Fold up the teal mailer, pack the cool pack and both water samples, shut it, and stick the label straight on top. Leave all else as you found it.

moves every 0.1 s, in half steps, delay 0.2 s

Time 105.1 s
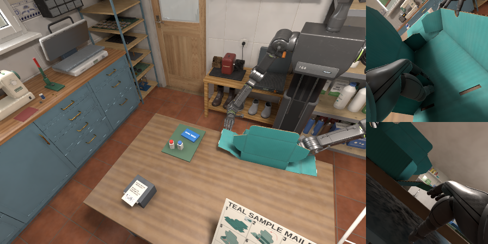C545 R555744463474557422483418446080t512489603i518588604m503590605r489590602l477588586e614693547 L613740401494600504599506485000t514464603i517453605m503457602r490461601l477457591e702659397

R506448459504498498500
R525436474510498497500
R538430483511500496500
R549432485512500497500
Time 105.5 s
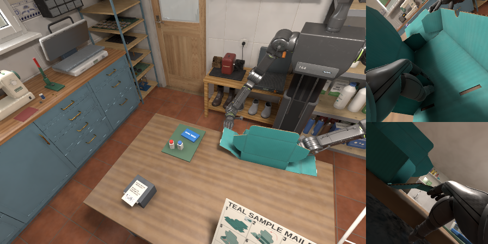C545 R553739454476557421484418445080t512489603i518588604m503589605r489590602l477588586e610694543 L613740401494600504599506485000t514464603i517453605m503457602r490461601l477457591e702659397

R556436485512500497500
R559444485512500497500
R559454485510500497500
R544468488
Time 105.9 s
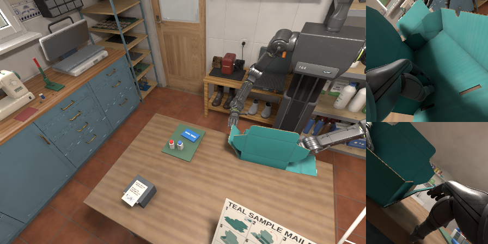C545 R560729452477563426482422440080t512489603i517588605m503589605r489590602l477588586e612690552 L613740401494600504599506485000t514464603i517453605m503457602r490461601l477457591e702659397

R526482492503498500500
Ri501502499
hold
Ri501503499
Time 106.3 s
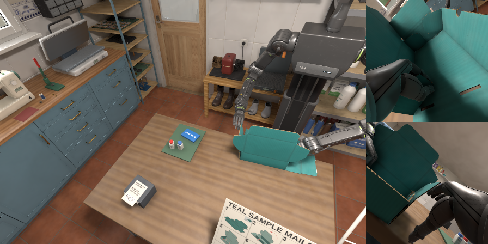C545 R566724450478566428481425437080t512489603i517588605m503589605r489590602l477588586e613688557 L613740401494600504599506485000t514464603i517453605m503457602r490461601l477457591e702659397

hold
R504500498500502500500
R527494488501514498500i501503499
R551488476504526498500t500502501i500499501m500497500r500497500l500499501
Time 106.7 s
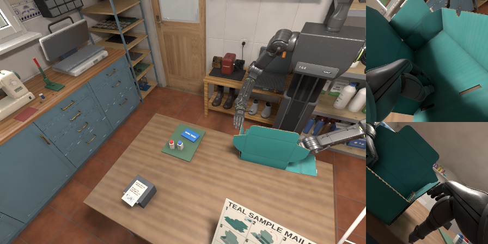C545 R567724450478566428482425437080t512489603i518589604m503589605r489590602l477588586e613688557 L613740401494600504599506485000t514464603i517453605m503457602r490461601l477457591e702659397

R561484466506526499500t500504501i500498501m500499500r500496500l500497502
R557484461507520498500t500516504i500491503m500495501
R541490459508504499500t501528503i500486503m500492500
R525496456510490497500t501525502i500487502m500492500r500495500l500497502
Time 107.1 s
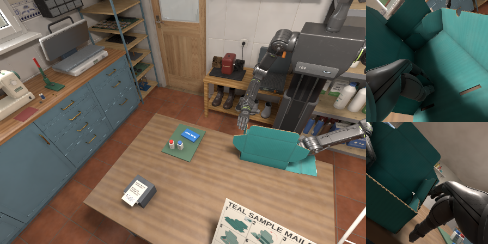C545 R573723447471567432474426438080t512492604i517587605m503588605r489586602l477586587e622690555 L613740401494600504599506485000t514464603i517453605m503457602r490461601l477457591e702659397

R513502460514480495500t501525499i501487502m500492500l500497502
R509504462516478495500t501511500i501494501m500497501
R508508466519478494500t501507498i502490499m500491500r500495500l500496502
R508510469522478494500t502509496i501490498m500487499r500495500l500496502
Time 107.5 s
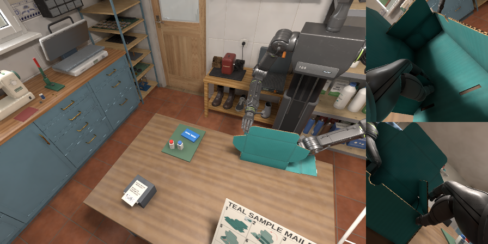C545 R577722441474571435475430433044t512519607i516573608m503578606r489582602l476582589e620691553 L613740401494600503599506485000t514464602i517453605m503457602r490461601l477457591e702659397

R507512470526476492500t502504499i501498500m500497500r500499500l500501500
R506514472530476493500t504487500i502513499m500502499r500497500l500497501
R502514477536474492500r500496500
R499518484540474493500
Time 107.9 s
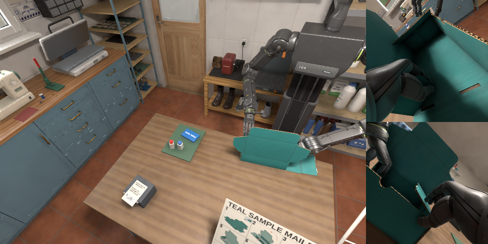C545 R579723437484579441481439423039t509517606i516568607m503570606r489578602l477579590e602687552 L613740401494600503599506485000t514464602i517453605m503457602r490462601l477457591e702659397

R494518491544474495500t501499499i501499499m500497500r500495500l500497500
R491518498547472498500i500497500l500498500
R492520501548472499500t500504500i500497500m501502501r500505500l500506498
R490520503548472499500t500503500i500498500m501495501r500497500l499500499
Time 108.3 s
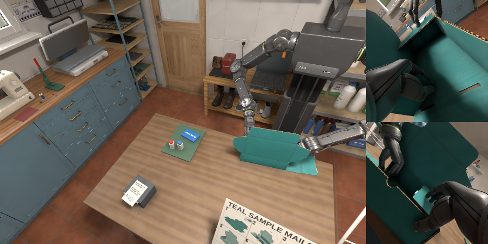C545 R580725433494590456491456411056t513506606i517578606m503573604r489572602l477572593e580676546 L613740401494600504599506485000t514464602i517453605m503457602r490462601l477457591e702659397

R492522501548472499500t500503500i500497500
R492520501549472502500m500502500r500502500l500501500
R492520504545470504500t500499500i500501500m500507500l500505499
R493518510539468505500t499492500i500504500m500509500r500505500l500505499e466446432
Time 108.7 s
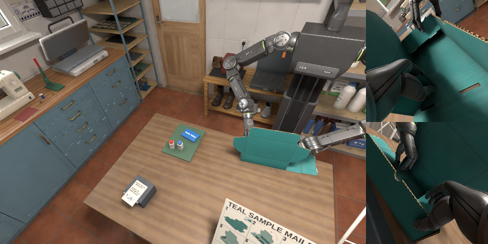C545 R579728434499598478505478403049t513509605i517574606m504569605r490575602l477571592e564663535 L613740401494600504599506485000t514464602i517453605m503457602r490462601l477457591e702659397

R490516517528464506500t499489499i500506499m500507500r499503500l499506498
R488514523517458508500t499493499i500503500m500503500r499499500l499502499
R484512528507454508500t500493499i500504500m500504500r499501500l499505498
R482512527502452507500t500496500
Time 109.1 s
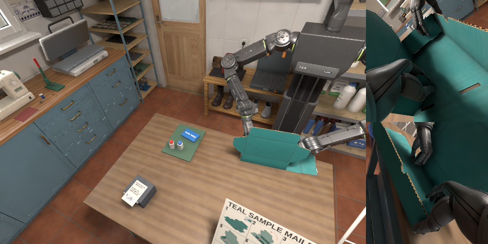C545 R579731436498600497523497403064t513501605i517579605m504579605r490582602l478580590e558654525 L613740401494600504599506485000t514464602i517453605m503457602r490462601l477457591e702659397

R479510522500452507500r500500501
R476510515498450506500r500498501l499502499
R475510504499450504500
R475510496498448503500t500502500i500498500m500497500r500497501
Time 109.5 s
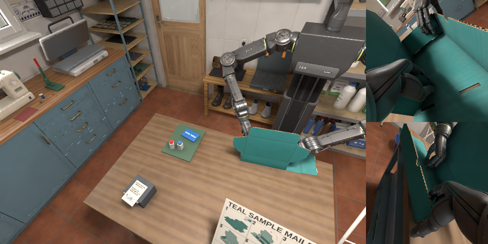C545 R576732440494600497547500412073t512496605i517582606m504582605r489586601l477584588e556649522 L613740401494600504599506485000t514464602i517453605m503457602r490462601l477457591e702659397

R476510485499448502500t500504500i500496500m500495500
R476510475499450502500m499500500r500498501l499500500
R478512463499450502500t500503500i500497500m500501500l499500500
R479510454499452502500t500503500i500497500l500501500
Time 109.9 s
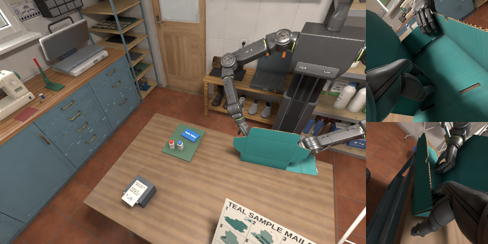C545 R572734439493600494570501428067t513499605i517579606m504580605r489585602l477584588e556650520 L613740401494600504599506485000t514464602i517453605m503457602r490462601l477457591e702659397

R480510450500456500500t500506500m500496500l500499500
R483508450500460500500
R488508453500468500500t500506500i500497500m500495500l500502499
R493506460498474499500t500505500i500495500m500495500l500491503
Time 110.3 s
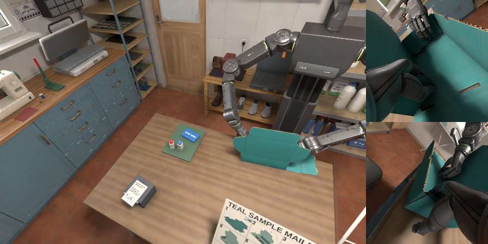C545 R569735432495600493586500448062t513504605i518577606m504580605r489584602l476582589e559655510 L613740401494600504599506485000t514464602i517453605m503457602r490462601l477457591e702659397

R498506466498482499500t500504500i500495500m500495500
R503506472498488499500t500504500i499494500m500495500l501492503
R505504476498494499500t500504500i499494500m500496500l500497501
R507504480498496499500t500504500i500494500m500496500l500499500
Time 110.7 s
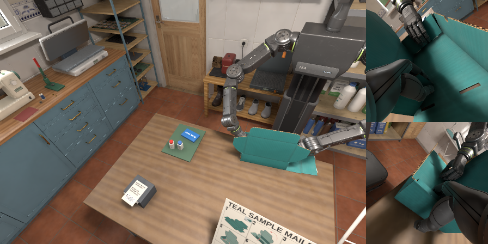C545 R568736426497600491592499461052t513510605i518574605m504575605r489584602l477574591e563658500 L613740401494600504599506485000t514464602i517453605m503457602r490462601l477457591e702659397

R505504486t500504499i500495500m500496500
R503504490t500504499i500495500m500496500
R498502496t500504499i500495500m500496500l500499500
R493502500500500503500t500504500i500494500m500496500
